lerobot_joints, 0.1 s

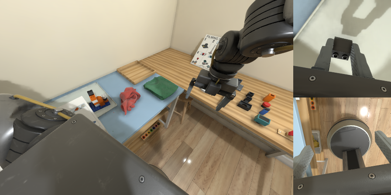R joints 144 -5 -132 104 -32 43 -159, 456 -11 263, 0 0 -100, 0 -100 0, 110. L joints 42 122 -115 77 -25 35 -13, -61 813 55, 0 0 -100, 96 28 0, 30. Torso joints 635. Base. Camera 116 43 570, 57 36 -74, 54 -84 0
{"right_j1.pos": 144.1, "right_j2.pos": -5.4, "right_j3.pos": -131.7, "right_j4.pos": 103.8, "right_j5.pos": -31.8, "right_j6.pos": 42.7, "right_j7.pos": -158.7, "right_grip.pos": 100, "left_j1.pos": 42.1, "left_j2.pos": 121.6, "left_j3.pos": -114.5, "left_j4.pos": 76.7, "left_j5.pos": -25.1, "left_j6.pos": 34.8, "left_j7.pos": -12.6, "left_grip.pos": 28, "t1.pos": 635.4, "forward.pos": 0.0, "left.pos": 0.0, "turn_left.pos": 0.0}

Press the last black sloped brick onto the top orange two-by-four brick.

{"right_j1.pos": 144.1, "right_j2.pos": -5.4, "right_j3.pos": -131.7, "right_j4.pos": 103.7, "right_j5.pos": -31.8, "right_j6.pos": 42.7, "right_j7.pos": -158.7, "right_grip.pos": 100, "left_j1.pos": 35.1, "left_j2.pos": 125.9, "left_j3.pos": -103.9, "left_j4.pos": 88.4, "left_j5.pos": -27.4, "left_j6.pos": 30.0, "left_j7.pos": -12.3, "left_grip.pos": 0, "t1.pos": 635.3, "forward.pos": 0.0, "left.pos": -0.1, "turn_left.pos": 0.0}
